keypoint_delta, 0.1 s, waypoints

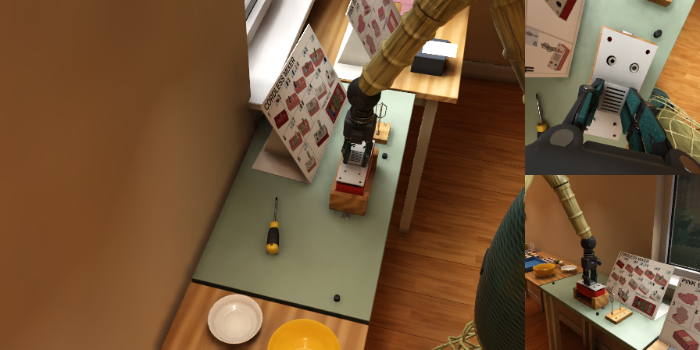R 220 1259 1206, 0 100 1, 96 1 -29, 39. Base. Camera 1393, -3 74 67, 100 4 0

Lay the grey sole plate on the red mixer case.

R500499499510500498491500503 B500500500
